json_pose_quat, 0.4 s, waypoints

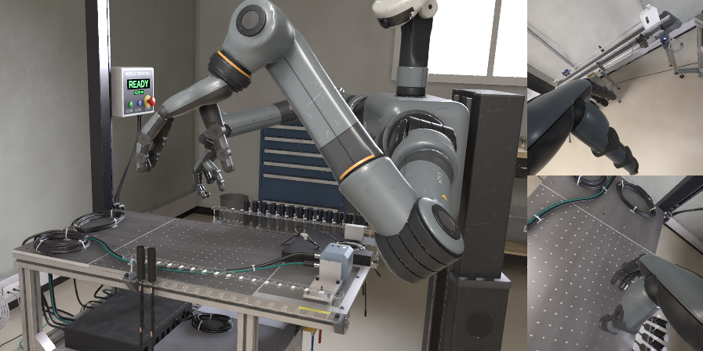R 532 -483 153, -40 19 -90, 76 -49 -44, 56, tips 16 10 124, 27 83 125, 6 83 125, -13 40 67. L 462 393 414, 0 0 -100, -100 0 0, 96, tips 17 13 122, 29 -106 123, 6 -107 125, -18 -107 121. Base. Camera 328 1175 570, 3 -98 -21, -100 -3 3
{"right": {"position": [0.532, -0.483, 0.153], "rotation": [0.184, -0.852, -0.473, 0.132], "gripper": 0.056, "thumb": [0.016, 0.010, 0.124], "index": [0.027, 0.083, 0.125], "middle": [0.006, 0.083, 0.125], "ring": [-0.013, 0.040, 0.067]}, "left": {"position": [0.462, 0.393, 0.414], "rotation": [0.000, 0.707, -0.707, 0.000], "gripper": 0.096, "thumb": [0.017, 0.013, 0.122], "index": [0.029, -0.106, 0.123], "middle": [0.006, -0.107, 0.125], "ring": [-0.018, -0.107, 0.121]}, "base": [0.000, 0.000, 0.000]}

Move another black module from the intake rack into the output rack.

{"right": {"position": [0.572, -0.385, 0.149], "rotation": [0.178, -0.677, -0.704, 0.124], "index": [0.026, 0.083, 0.125]}, "left": {"rotation": [0.001, 0.707, -0.707, -0.001]}}
